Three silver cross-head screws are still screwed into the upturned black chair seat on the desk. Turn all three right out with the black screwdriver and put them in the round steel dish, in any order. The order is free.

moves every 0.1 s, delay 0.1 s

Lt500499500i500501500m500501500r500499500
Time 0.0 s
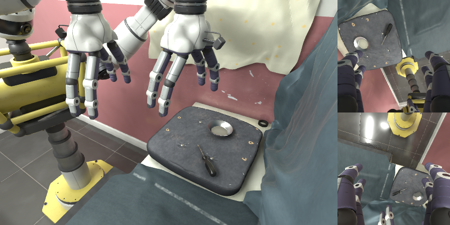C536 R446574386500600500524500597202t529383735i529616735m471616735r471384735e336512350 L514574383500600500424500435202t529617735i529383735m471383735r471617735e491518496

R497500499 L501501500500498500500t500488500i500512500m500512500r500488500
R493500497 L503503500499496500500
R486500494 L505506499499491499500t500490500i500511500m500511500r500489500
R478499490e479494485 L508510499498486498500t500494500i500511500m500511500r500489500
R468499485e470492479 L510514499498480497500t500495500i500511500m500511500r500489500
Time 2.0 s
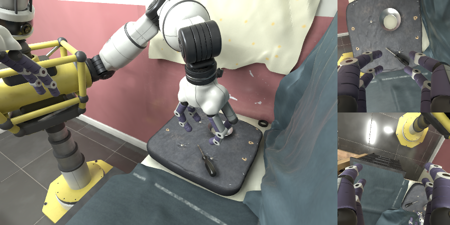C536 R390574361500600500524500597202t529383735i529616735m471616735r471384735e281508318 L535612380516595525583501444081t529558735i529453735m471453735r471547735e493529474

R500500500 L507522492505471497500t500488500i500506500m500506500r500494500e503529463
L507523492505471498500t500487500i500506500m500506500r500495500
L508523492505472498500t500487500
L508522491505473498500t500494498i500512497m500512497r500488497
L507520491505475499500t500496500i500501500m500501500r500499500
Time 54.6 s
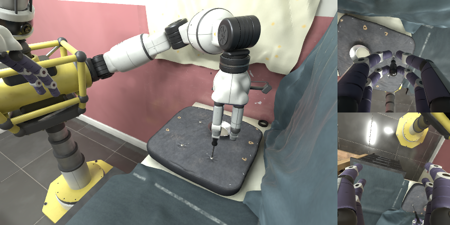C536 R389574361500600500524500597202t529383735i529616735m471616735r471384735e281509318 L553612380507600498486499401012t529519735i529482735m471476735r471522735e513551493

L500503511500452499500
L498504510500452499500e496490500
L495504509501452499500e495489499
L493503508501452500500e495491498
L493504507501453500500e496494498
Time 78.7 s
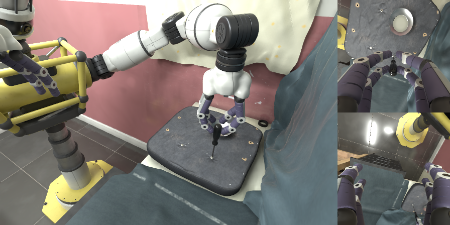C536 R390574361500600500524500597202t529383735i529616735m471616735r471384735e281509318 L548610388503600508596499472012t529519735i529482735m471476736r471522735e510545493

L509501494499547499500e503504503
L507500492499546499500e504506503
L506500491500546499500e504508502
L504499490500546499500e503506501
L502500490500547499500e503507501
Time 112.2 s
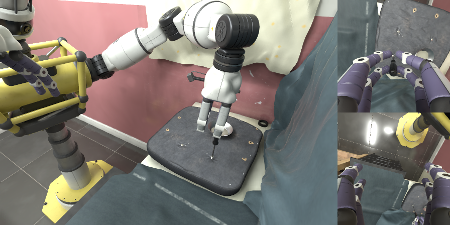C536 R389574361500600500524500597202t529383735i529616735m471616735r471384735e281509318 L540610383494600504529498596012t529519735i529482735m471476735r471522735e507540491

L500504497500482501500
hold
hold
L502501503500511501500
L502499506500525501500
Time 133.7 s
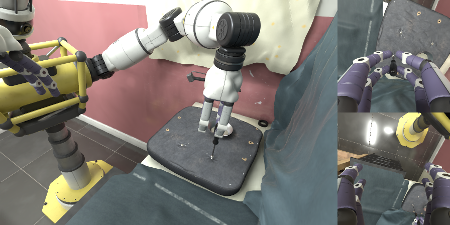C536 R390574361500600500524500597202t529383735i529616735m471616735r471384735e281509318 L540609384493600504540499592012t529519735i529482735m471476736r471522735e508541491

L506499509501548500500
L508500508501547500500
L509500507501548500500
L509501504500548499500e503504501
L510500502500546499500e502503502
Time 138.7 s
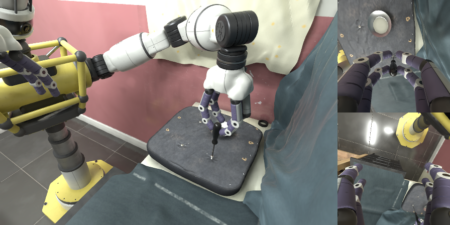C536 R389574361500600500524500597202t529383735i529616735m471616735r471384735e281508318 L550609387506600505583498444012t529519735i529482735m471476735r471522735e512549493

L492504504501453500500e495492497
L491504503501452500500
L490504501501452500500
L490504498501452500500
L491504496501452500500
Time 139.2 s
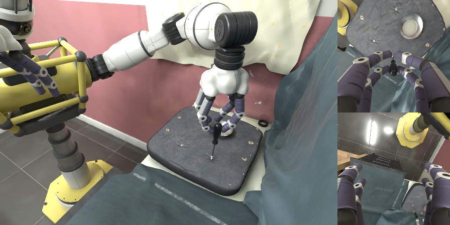C536 R389574361500600500524500597202t529383735i529616735m471616735r471384735e281508318 L545609388500600507598498521012t529519735i529482735m471476735r471522735e511546493

L492504495501452501500e495493495
L493504494501451501500e494492495
L494504492501450501500e495493495
L495504491501452501500e496494496
L497504492500458501500
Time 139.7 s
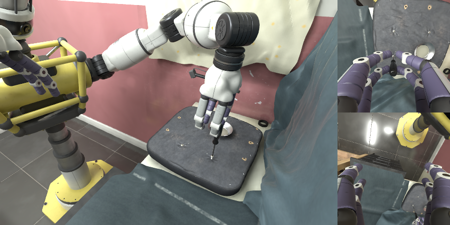C536 R389574361500600500524500597202t529383735i529616735m471616735r471384735e281508318 L540609384494600505545498590012t529519735i529482735m471476735r471522735e508542491

L499504493500468501500
L500504496500483501500
hold
hold
hold
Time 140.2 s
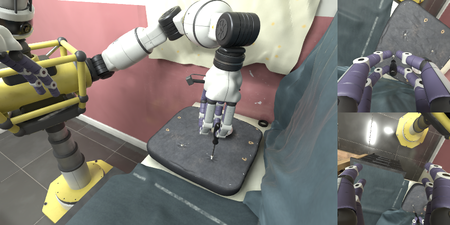C536 R389574361500600500524500597202t529383735i529616735m471616735r471384735e281508318 L539609382493600502508499600012t529519735i529482735m471476736r471522735e507540491

L502501503501511501500
L502499506501524501500
L504499509500536500500
L505499510500545500500
L506499509501548500500e502505500
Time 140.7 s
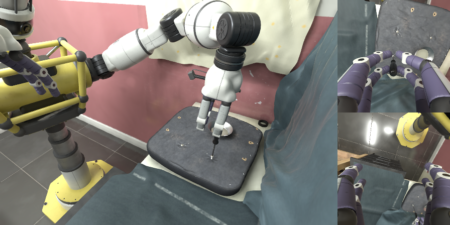C536 R389574361500600500524500597202t529383735i529616735m471616735r471384735e281508318 L541609385494600505548499588012t529519735i529482735m471476736r471522735e508542491

L508501507501547500500e502504499
L508500506501547500500e503506499
L510500505500546499500e504506502
L511500503500547499500e503505502
L510500500501546499500e502505501
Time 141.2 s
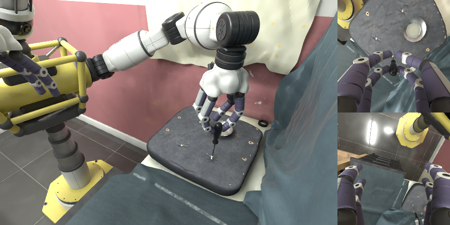C536 R389574361500600500524500597202t529383735i529616735m471616735r471384735e281508318 L546608388500600508599499516012t529519735i529482735m471476736r471522735e510545492

L510500498501547499500e503506499
L510501497500548499500e503504502
L510500495500547499500e503505503
L508500494500546499500e503506503
L506500492500546499500
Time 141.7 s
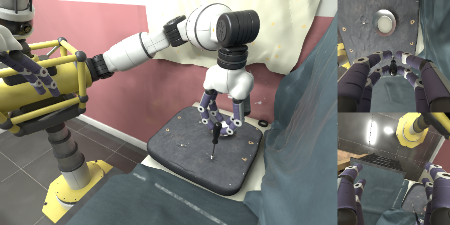C536 R390574361500600500524500597202t529383735i529616735m471616735r471384735e281508318 L551608386507600505567499426012t529519735i529482735m471476736r471522735e512549492

L506501491500546499500
L504500490499546500500
L502500490499546500500
L501500490499547499500e503505501
L499500489500547499500e501504501
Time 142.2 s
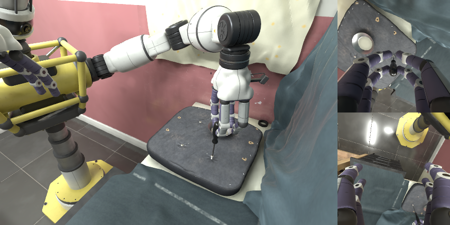C536 R390574361500600500524500597202t529383735i529616735m471616735r471384735e281508318 L553609381508600498493499400012t529519735i529482735m471476736r471522735e514553492

L496499490500546500500e502506498
L494500491500546500500e502506499
L494501492499546500500
L492500493499547500500
L491500495500546500500
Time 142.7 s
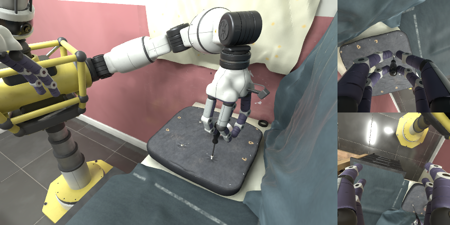C536 R390574361500600500524500597202t529383735i529616735m471616735r471384735e281508318 L550608375503600492413499450012t529519735i529482735m471476736r471522735e515557491

L490500496500546500500
L490500498500547500500
L489500500500548500500e501504496
L489501502500548500500e500502498
L489500504501549500500
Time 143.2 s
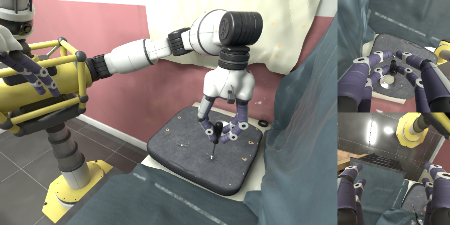C536 R390574361500600500524500597202t529383735i529616735m471616735r471384735e281508318 L545608375497600492405499530012t529519735i529482735m471476736r471522735e516560489

L492501506501543500500
L494501505501535501500
L497503503
L501504498500492500500
L505504496500471500500
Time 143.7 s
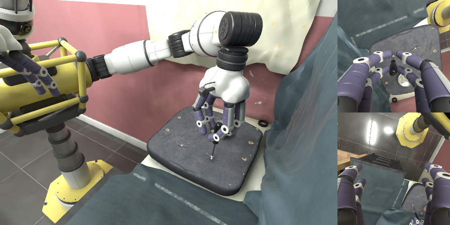C536 R389574361500600500524500597202t529383735i529616735m471616735r471384735e281508318 L541609376493600495434499575012t529519735i529482735m471476736r471522735e517562488

L509504495500457501500e499495504
L511504494500451501500
L511504497500449500500
L512504499499449500500
L512504501499450500500
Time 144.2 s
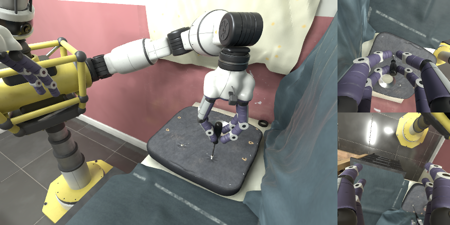C536 R389574361500600500524500597202t529383735i529616735m471616735r471384735e281509318 L547609374499600493400499497012t529519735i529482735m471476736r471522735e516559489

L511504503499452500500e500495508
L510504504499451500500e499493509
L509504506499453499500e499493509
L509504508499452499500e500495507
L507504509499451499500e499493507
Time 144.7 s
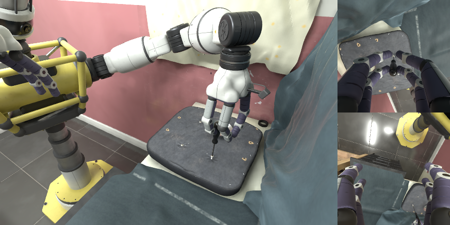C536 R389574361500600500524500597202t529383735i529616735m471616735r471384735e281509318 L551609377505600494433499426012t529519735i529482735m471476736r471522735e515556491

L506504510499452499500
L504504510500453499500
L501504510500453500500
L499504510500452500500
L498504511500452499500e497491502
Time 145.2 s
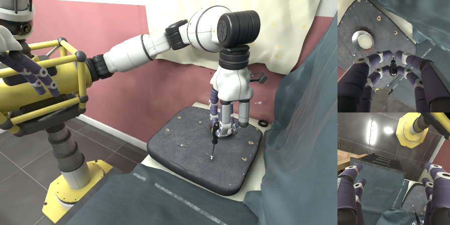C536 R389574361500600500524500597202t529383735i529616735m471616735r471384735e281509318 L553609382508600500517498401012t529519735i529482735m471476735r471522735e514553492

L496504510501453499500
L494504508501453499500
L493504507501452500500
L492504506501451500500
L491504504501452500500e495492499
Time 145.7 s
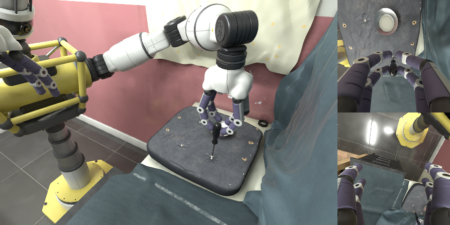C536 R389574361500600500524500597202t529383735i529616735m471616735r471384735e281509318 L550609387505600506587498451012t529519735i529482735m471476735r471522735e512549493

L490504502501452500500
L490504501501452500500
L491504499501452500500
L491504497501452500500
L491504494501452501500e495493494
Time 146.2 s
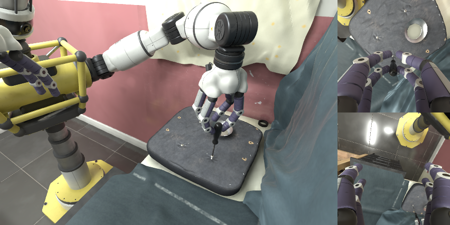C536 R389574361500600500524500597202t529383735i529616735m471616735r471384735e281508318 L544609388499600507593498537012t529519735i529482735m471476735r471522735e510545493

L493504493501451501500
L494504492501451501500
L496504492501452501500
L497504492501459501500
L498504493500468501500
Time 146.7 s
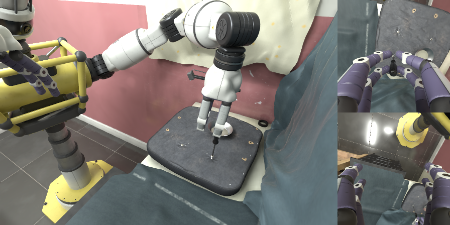C536 R389574361500600500524500597202t529383735i529616735m471616735r471384735e281508318 L540609383493600504529498596012t529519735i529482735m471476735r471522735e508542491

L500504496500482500500
hold
hold
hold
L501501503500511501500
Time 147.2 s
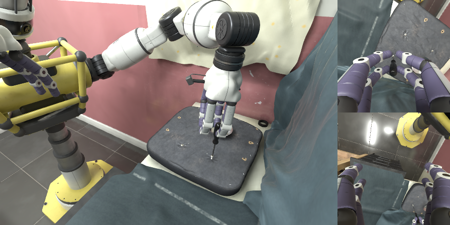C536 R389574361500600500524500597202t529383735i529616735m471616735r471384735e281508318 L539609382493600502508499600012t529519735i529482735m471476736r471522735e507540491

L502499506501525501500e500502500
L504499509501536501500e501503499
L504499509501545500500
L506500509500547500500
L508500508501548500500
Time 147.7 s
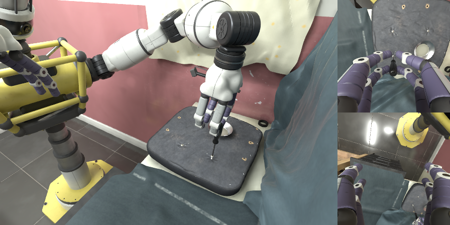C536 R390574361500600500524500597202t529383735i529616735m471616735r471384735e281509318 L541608385495600506564499577012t529519735i529482735m471476736r471522735e508542491

L509500506501546500500
L510500503501546499500e502504501
L510501503500547499500e502502502
L510500501500547499500
L511501499500547499500
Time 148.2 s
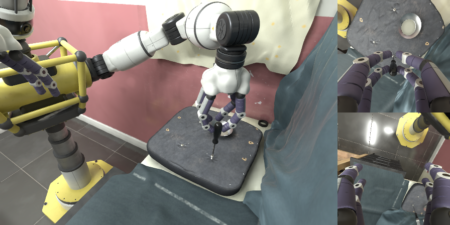C536 R389574361500600500524500597202t529383735i529616735m471616735r471384735e281509318 L547608388502600508599499489012t529519735i529482735m471476736r471522735e511547492

L510500496500546499500
L509500495500546499500
L508500494500546499500e503505501
L507501492500546499500e502503501
L506500491500546499500
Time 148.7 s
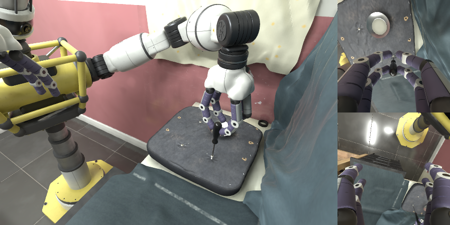C536 R390574361500600500524500597202t529383735i529616735m471616735r471384735e281508318 L552608385507600504554499416012t529519735i529482735m471476736r471522735e513550492

L504499490499547499500
L502500490499546499500
L500500490500546500500
L498500489500547500500e501505500
L497500490499546499500
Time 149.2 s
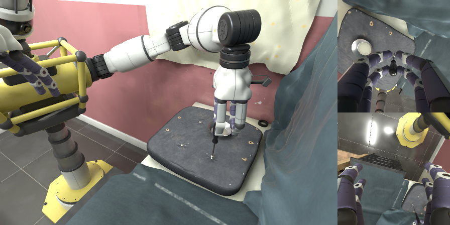C536 R390574361500600500524500597202t529383735i529616735m471616735r471384735e281508318 L553608379507600497467499406012t529519735i529482735m471476736r471522735e514554491

L495500491499546499500
L493500492500547500500
L492500493500546500500
L491500495500546500500e501504498
L490500497500547500500
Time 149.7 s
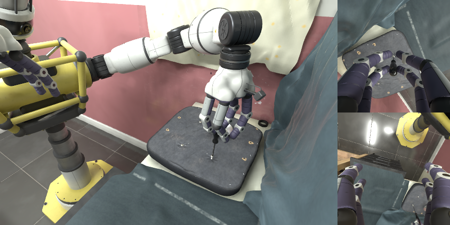C536 R389574361500600500524500597202t529383735i529616735m471616735r471384735e281508318 L549608375502600492409499459012t529519735i529482735m471476736r471522735e516558490

L490500498500547500500
L489501500500549500500
L489501502500548501500
L490500504501548501500e500505494
L492501505501543500500e500503495
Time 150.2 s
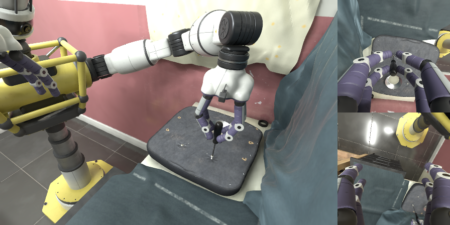C536 R389574361500600500524500597202t529383735i529616735m471616735r471384735e281509318 L543608375495600493412499548012t529519735i529482735m471476736r471522735e517561489

L493502505501535500500e500503496
L497503503e500502498
L502504498500492500500
L505504496500471500500
L508504495500457501500
